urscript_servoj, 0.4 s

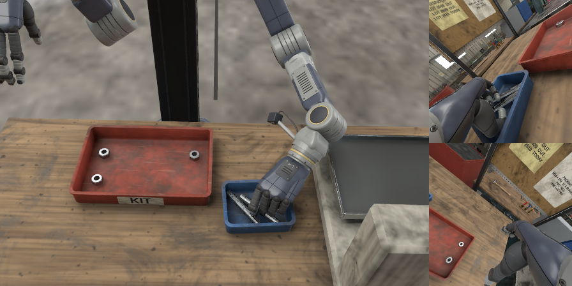R joints -23 78 30 88 -36 -116 -24, 560 -189 314, 0 0 -100, 100 0 0, 96, tips 15 -12 123, 21 106 124, 4 106 125, -13 107 122, -28 104 102. L joints 34 52 -37 44 78 -58 -66, 685 260 10, 25 -22 -94, -71 62 -34, 9, tips 18 -30 107, 18 -62 107, 7 -45 63, -10 -42 56, -22 -41 51. Torso joints 586. Camera 1160 158 756, -67 0 -74, -2 100 1
servoj([-0.4055, 1.3559, 0.5153, 1.5359, -0.6342, -2.0183, -0.4197]) # right
rq_move(0) # right
set_thumb([0.015, -0.012, 0.123]) # right
set_index([0.021, 0.106, 0.124]) # right
set_middle([0.004, 0.106, 0.125]) # right
set_ring([-0.013, 0.107, 0.122]) # right
set_little([-0.028, 0.104, 0.102]) # right
servoj([0.5963, 0.9135, -0.6455, 0.7703, 1.3652, -1.0138, -1.1524]) # left
rq_move(232) # left
set_thumb([0.018, -0.030, 0.107]) # left
set_index([0.018, -0.062, 0.107]) # left
set_middle([0.007, -0.045, 0.063]) # left
set_ring([-0.010, -0.042, 0.056]) # left
set_little([-0.022, -0.041, 0.051]) # left
set_torso([0.586])

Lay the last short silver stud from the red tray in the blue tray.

servoj([0.6009, 0.9148, -0.6462, 0.7864, 1.3585, -1.0210, -1.1363]) # left
rq_move(220) # left
set_thumb([0.018, -0.026, 0.106]) # left
set_index([0.018, -0.063, 0.108]) # left
set_ring([-0.011, -0.042, 0.056]) # left
set_little([-0.021, -0.041, 0.051]) # left
